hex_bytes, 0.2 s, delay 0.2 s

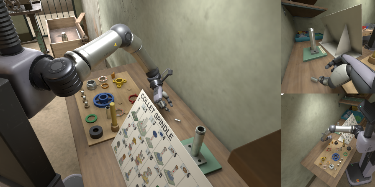R 133 657 713, 66 67 -33, -45 0 -89, 15, tips 12 20 104, 13 59 106, 6 37 62, -9 34 55. Base. Camera 730, -1 62 78, 100 1 0

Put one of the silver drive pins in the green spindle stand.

7FB7F77FC800800800CF08008008008008008008008008008008008007FB7FD801
